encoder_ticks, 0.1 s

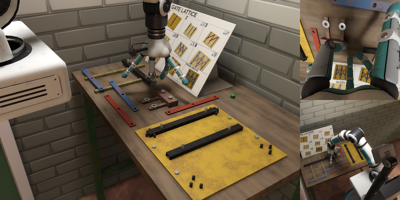R joints -21 47 101 -1 32 -17, 557 183 71, -1 -2 -100, 78 63 -2, 33, tips 0 -25 146, 109 -35 133, 15 20 147, -14 20 147, -113 -37 129. Torso joints 770. Base. Camera 40 -538 512, 48 71 -52, 83 -56 0
1815,2586,3198,2032,2416,1854,33,0,-25,146,109,-35,133,15,20,147,-14,20,147,-113,-37,129,770,0,0,2048

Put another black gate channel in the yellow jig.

1776,2609,3148,2040,2441,1992,34,0,-25,146,112,-37,130,15,20,147,-14,20,146,-113,-36,129,770,0,0,2048
